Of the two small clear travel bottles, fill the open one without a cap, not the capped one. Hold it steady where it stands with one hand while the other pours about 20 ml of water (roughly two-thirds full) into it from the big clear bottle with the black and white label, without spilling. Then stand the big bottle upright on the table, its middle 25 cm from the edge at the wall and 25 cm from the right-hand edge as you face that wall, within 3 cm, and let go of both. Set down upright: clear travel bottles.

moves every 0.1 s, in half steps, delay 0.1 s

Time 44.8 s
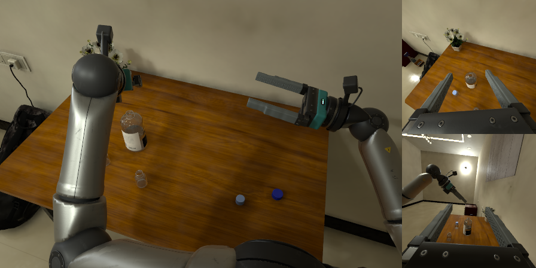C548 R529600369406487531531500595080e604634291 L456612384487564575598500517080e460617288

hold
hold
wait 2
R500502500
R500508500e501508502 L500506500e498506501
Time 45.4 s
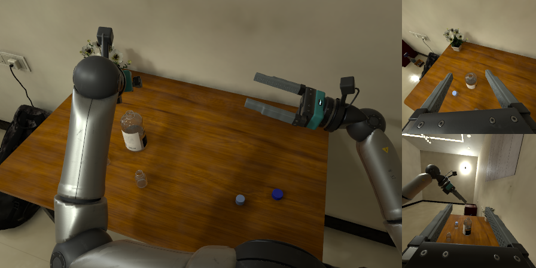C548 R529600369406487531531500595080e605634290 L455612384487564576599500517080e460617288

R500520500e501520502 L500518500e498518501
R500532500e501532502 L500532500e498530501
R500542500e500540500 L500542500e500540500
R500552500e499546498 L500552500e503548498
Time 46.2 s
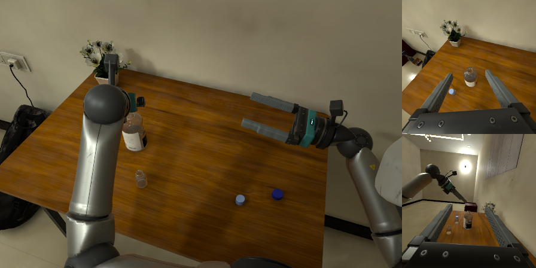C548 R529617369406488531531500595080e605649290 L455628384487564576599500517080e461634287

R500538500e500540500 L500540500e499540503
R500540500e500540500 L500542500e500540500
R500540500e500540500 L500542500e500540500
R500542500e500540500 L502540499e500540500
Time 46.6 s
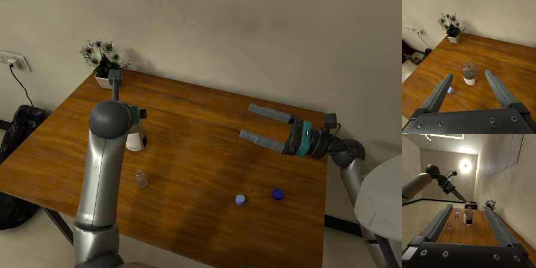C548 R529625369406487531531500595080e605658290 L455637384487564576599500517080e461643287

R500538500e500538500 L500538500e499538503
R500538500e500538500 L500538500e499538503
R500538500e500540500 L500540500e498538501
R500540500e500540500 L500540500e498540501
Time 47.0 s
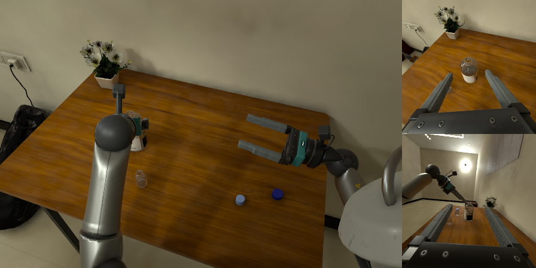C548 R529634369406487531531500595080e605667290 L455645384487564576599500517080e461651287

R500536500e501538502 L500534500e499536503
R500526500e500534504 L500524500e497530507
L500512500
L500502500
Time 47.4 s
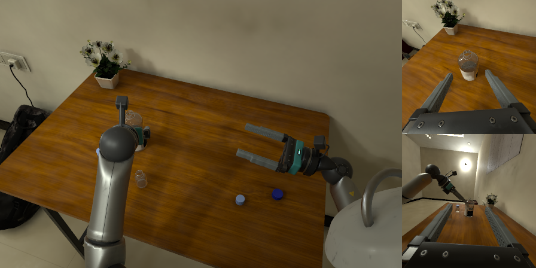C548 R529641369406488531531500595080e605674291 L456652384487564575599500517080e460658288

hold
hold
hold
L498510508
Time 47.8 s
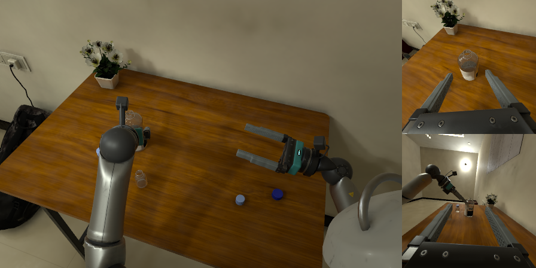C548 R529640369406487531531500595080e605674291 L455652384487564576599500517080e460657288

L495522519
R500502500 L492532533
L492538540
L491540543
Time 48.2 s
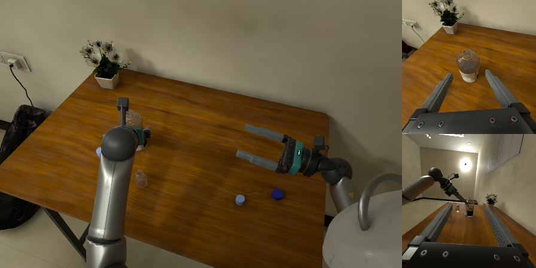C548 R529640369406488531531500595080e605674290 L454657390487564575599500517080e461657289

L491538543
L493536542
L494534541
L495528534
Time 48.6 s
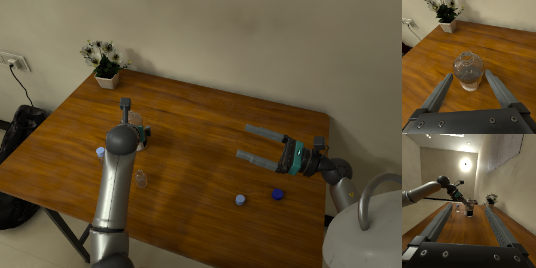C548 R529640369406488531531500595080e605674290 L453665399487564575598500517080e462656294

L496522524
L498512513
hold
L500500500
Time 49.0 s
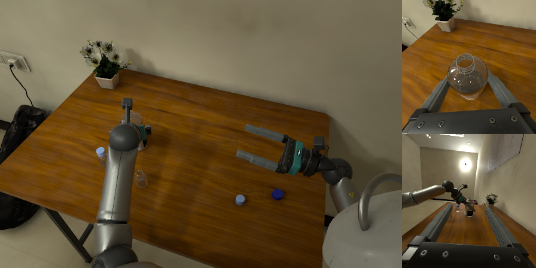C548 R529641369406488531531500595080e605674290 L452669404487564576599500517080e463656296

L500500500500500500495
hold
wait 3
L499500498500500500495
hold
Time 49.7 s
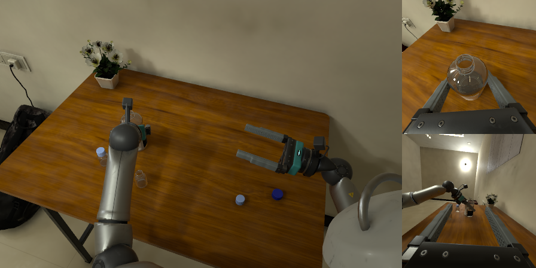C548 R529640369406488531531500595080e605674290 L452669404487564576599500517071e463656295

L500500500500500500495
hold
L500500500500500500495
hold
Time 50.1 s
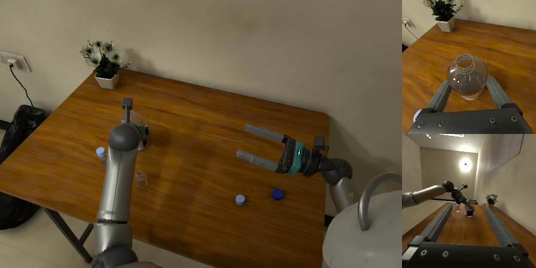C548 R529640369406487531531500595080e605674290 L452669403487564576598500517067e463656295

hold
hold
hold
Le492488498
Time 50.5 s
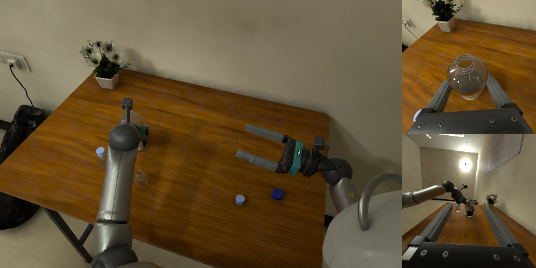C548 R529640369406488531531500595080e605674290 L452669403487564576598500517067e463656295

Le478468490
L498500501e471454487
Le473448486
Le476446487
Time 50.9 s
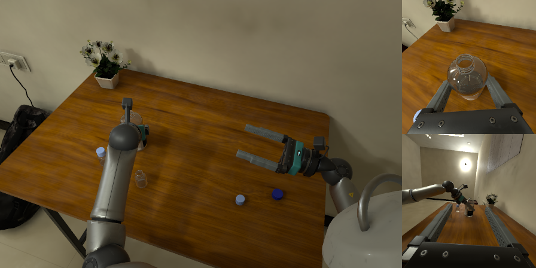C548 R529641369406488531531500595080e605674290 L452669404487564576599500517067e458647293

L499500498e478446487
Le483450491
hold
hold
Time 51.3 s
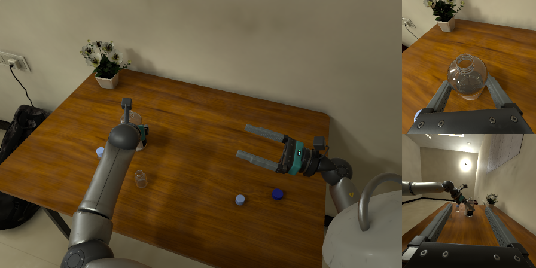C548 R529641369406487531531500595080e605674290 L452669404487564576599500517067e454638291

hold
L504490500499500498500
L510476497500502496500
L517452494500504493500
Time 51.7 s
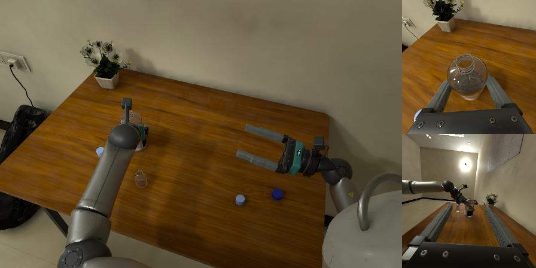C548 R529641369406488531531500595080e605674290 L452668403488565575599499517067e454637291

L527440491499506487500
L544438488499508479500
L559446481498510473500
L567462476498512469500
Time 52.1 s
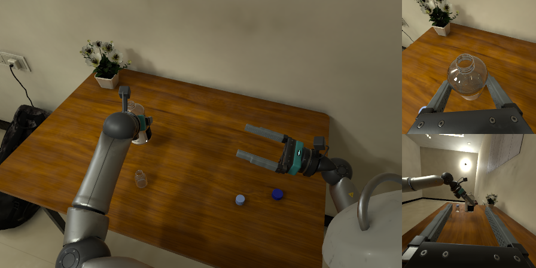C548 R529640369406487531531500595080e605674290 L460656401500566575598487512067e454637291

L570472476498514466500
L570480476498514466500
L570478476499514468500
L569476475499514468500
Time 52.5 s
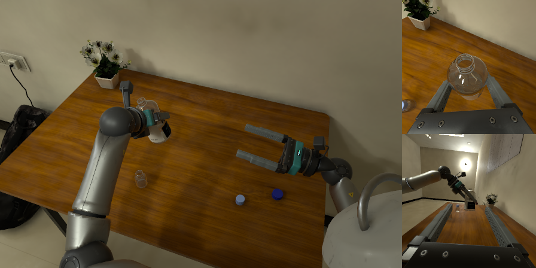C548 R529641369406488531531500595080e605674290 L475650395523564573593464503067e455641291

L571478474496514467500
L569476475496514467500
L569476475498514466500
L569474475498514466500
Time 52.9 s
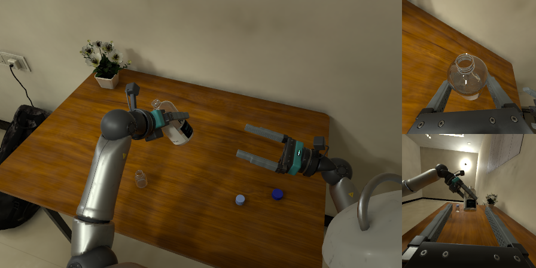C548 R529641369406488531531500595080e605674290 L490645390546557568581442494067e456646291

L569474475498514466500
L568474473498514466500
L566476474498514469500
L560478475499512471500
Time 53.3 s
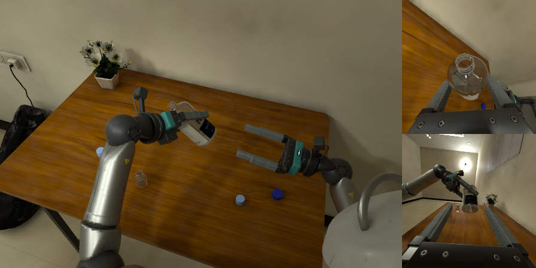C548 R529641369406488531531500595080e605674290 L504640384565544562563423488067e459651291

L552478478499510475500e508518498
L537484484499508482500
L523492491498506489500
L510496497500502493500
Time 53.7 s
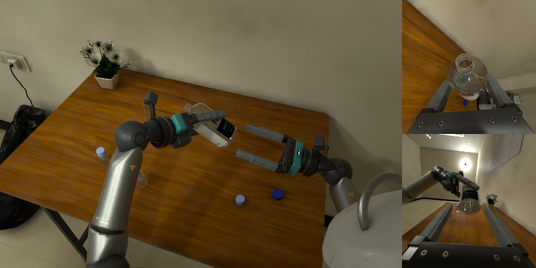C548 R529640369406487531531500595080e605674290 L514636380576534556549414485067e460654291

hold
hold
hold
Re526494508
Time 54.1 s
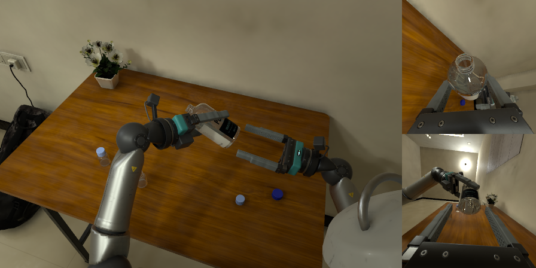C548 R529641369406488531531500595080e605674290 L515636380577532556547413485067e461655291

Re548486513
R502500499e554478516
Re551474516 L500498500
Re547472516
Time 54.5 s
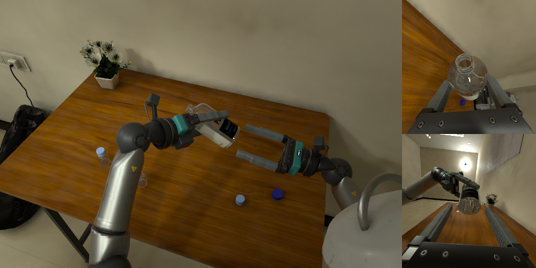C548 R529640369406488531531500595080e615670293 L515636380577532556547413485067e460655291

Re543470516
R500500500e537468515
Re533468515
R498502501e524470513
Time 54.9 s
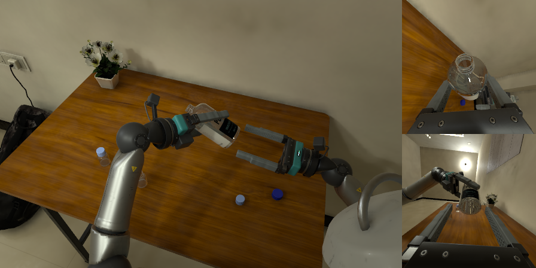C548 R529640369406487531531500595080e624663296 L515636380577532556547413485067e460655291

R487502506
R472500512
R458500516
R453496519
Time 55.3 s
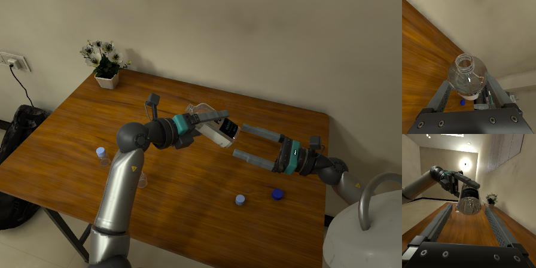C548 R525641371406487531531500595080e620660299 L515636380577532556548413485067e460655291

R450494518
R451494516
R459496513
R471496510
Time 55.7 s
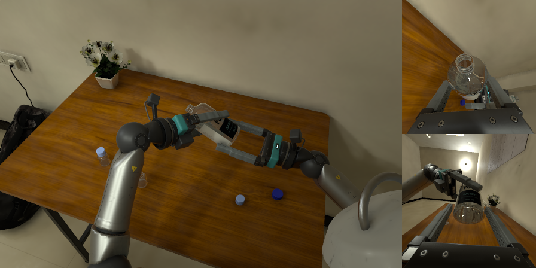C548 R514640374406487531531500595080e610657302 L515636380577532556548413485067e460655291

R485498507
hold
hold
R501500497500500500492
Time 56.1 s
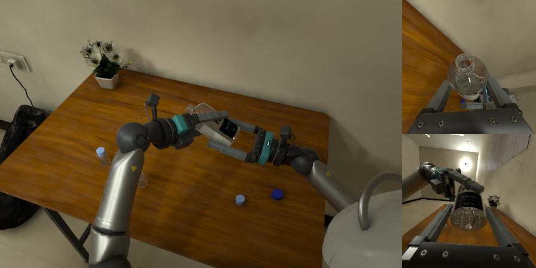C548 R511639376406487531531500595080e607656303 L515636380577532556548413485067e460655291

hold
R500500500499500498492
hold
R500500500500500500492
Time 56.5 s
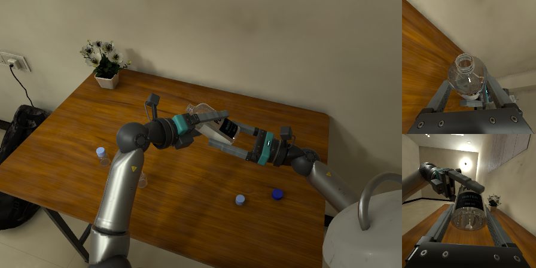C548 R511639375406488531531500595067e608656303 L515636380577532556547413485067e460655291

R500500500
hold
hold
L500500500500500500513
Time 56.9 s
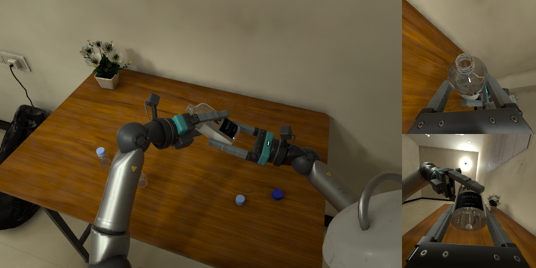C548 R511639375406488531531500595067e608656303 L515636380577532556548413485067e460655291

hold
hold
hold
hold
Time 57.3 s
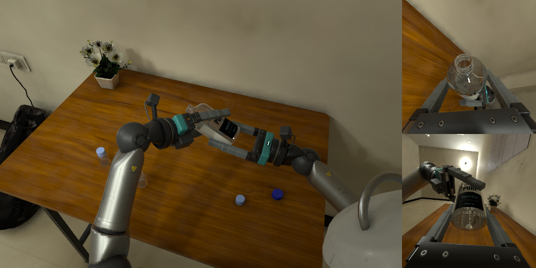C548 R511640375406488531531500595067e608656303 L515636380577532556547413484080e460655291

hold
L490496492
L478490483
L460482468
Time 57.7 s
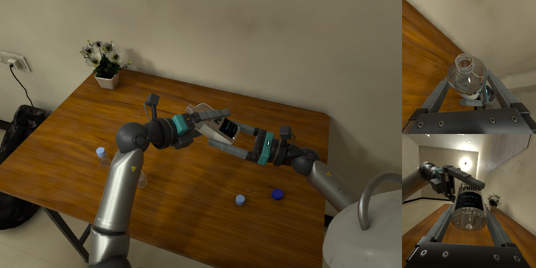C548 R511640375406488531531500595067e608656303 L514635379577532556548413485080e460655290

L442476458
L426478451502504503500
L421486450507506508497
R495504496 L425504461514510515500
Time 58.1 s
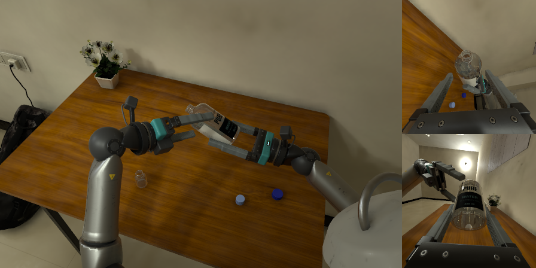C548 R511639375406488531531500595067e608656303 L500631369577532555549414482080e460657286

R490510487499500498500 L434522472519514524496
R481520476498502497500 L436530480520516525500
R473528467499504494500 L439532481522514524500
R467534461498504492500 L439532481523514526500
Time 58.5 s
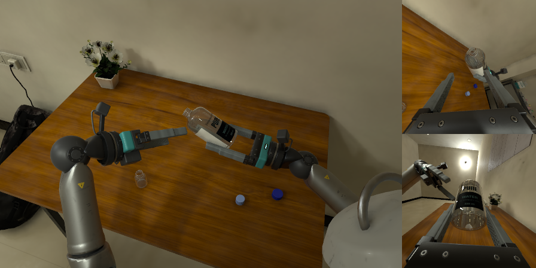C548 R509643372406490532532500595067e609658302 L485635363576537553559427466074e459658284

R465536458497504490500 L439532481523514526495
R465536458497504490500 L440530482520516525500e488484488
R464536456497504490500 L440530482520516525500e482476478
R464538456497504490500 L439532481522516524500e482476478
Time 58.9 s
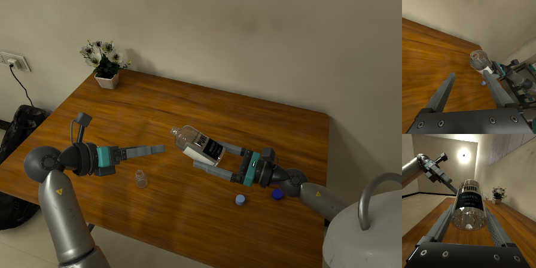C548 R501651363407498536536500593067e612655303 L472642359575542551566446448069e457655282

R465536458498502492500 L439530481522514524495e485478479
R467534461496502493500 L439532481523514526500e484474477
R472530465496504493500 L440530482523514526500e486474485
R480522475499504494500 L448534487522514524500e491480489
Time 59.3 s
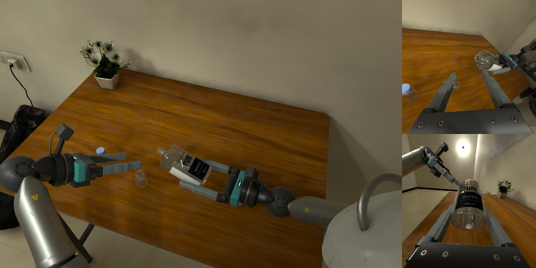C548 R493658354408504538538500592067e611644307 L459649355572547551568468434064e454650277

R488516484500502496500 L461542493522514524495e494488490
L486552504522514524500e500506488
R499502498 L508558514518512522497
L515546514512508516500
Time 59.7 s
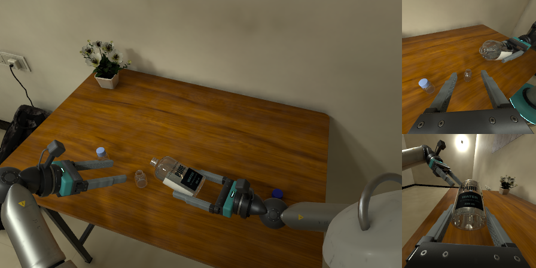C548 R491661351408507539539500592067e609642308 L453659355569551552564491424056e454650275

R500498500500500500500 L513528511509506511500
L508514505
hold
hold
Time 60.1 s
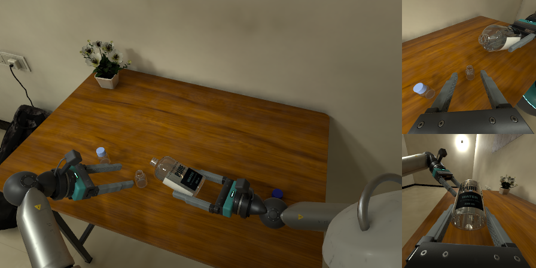C548 R491661351408507539539500592067e609641308 L455664357567553552561500421056e455652275

hold
hold
hold
hold
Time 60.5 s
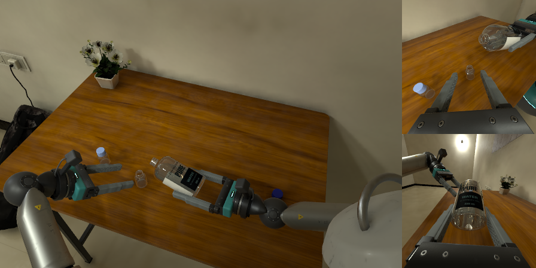C548 R491661351408507539539500592067e609641308 L455664357567553552561500421056e455653275

hold
hold
R496502500499500498500 L505512504
R489508502498500497500 L512526509500500500497
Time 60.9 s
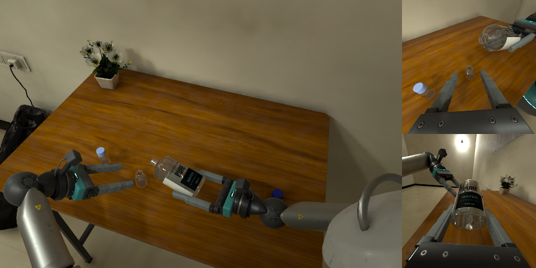C548 R491662351408507539539500592067e608641308 L455664357567553552561500421056e455653275

R481516504497500495500 L519540516
R476522503498500492500 L524546521
R473524505497500490500 L528540523
R473522505498500492500 L529530520
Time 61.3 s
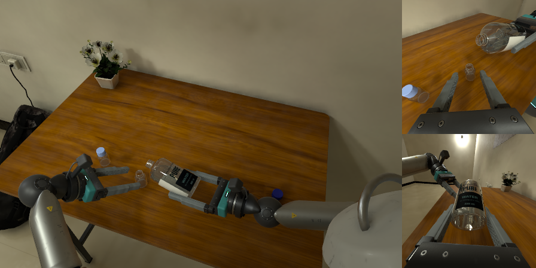C548 R486665352409513539539500592067e602639309 L460673361567553552561500421053e457657275

R480516505497500495500 L525520518
R488510503498500497500 L520516514
R496504500 L511508507
L504502502
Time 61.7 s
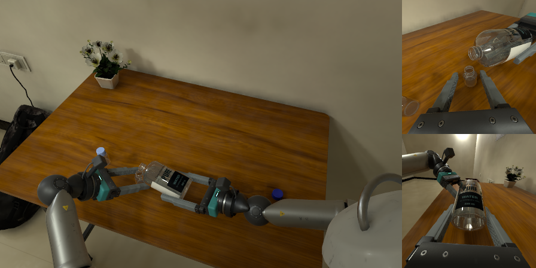C548 R482669353409517538539500592067e598639308 L465678364567553552561500421053e458659276

R500498500500500500500
L500500500500500500495
R500500500
L500500500500500500495
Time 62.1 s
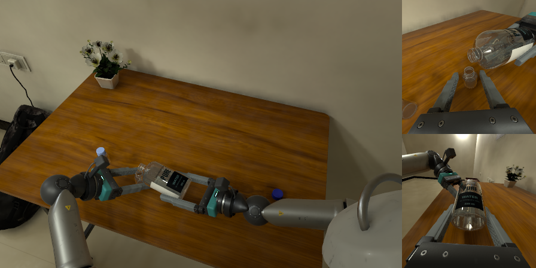C548 R482669353409517538539500592067e598638308 L465678364567553552561500421048e458659276

hold
L500500500500500500495
hold
L500498500500500500495
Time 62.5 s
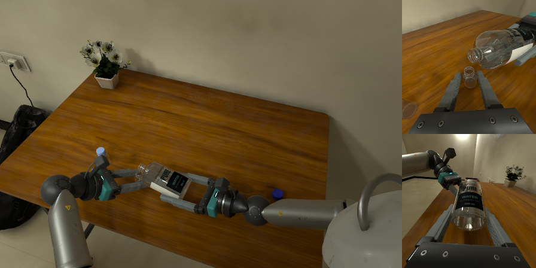C548 R482669353409517538539500592067e598638308 L465678365567553552561500421038e458659276

hold
L500500500500500500495
hold
L500500500500500500495
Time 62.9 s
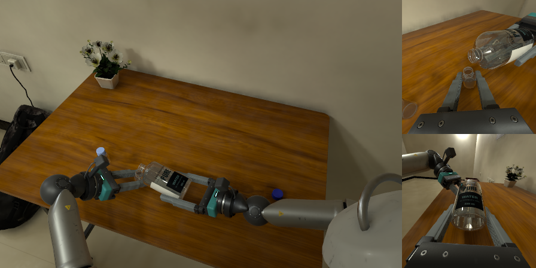C548 R482669353409517538539500592067e598638308 L465677365567553552561500421031e458658276

hold
L500500500500500500495
hold
hold
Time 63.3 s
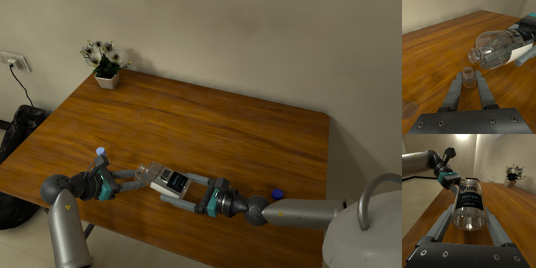C548 R482669353409517538539500592067e598639308 L465677365567553552561500421031e458658276

hold
hold
R500502500499500498500
R500504500500500496500
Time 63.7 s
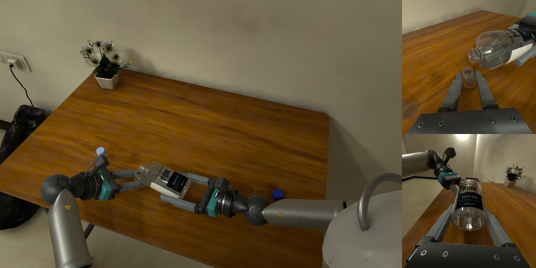C548 R482669353409517538539500592067e598638309 L465677365567553552561500421031e458658276

R498506501499500494500
R498506501497500495500
R498506501498500497500
R498504501498500497500
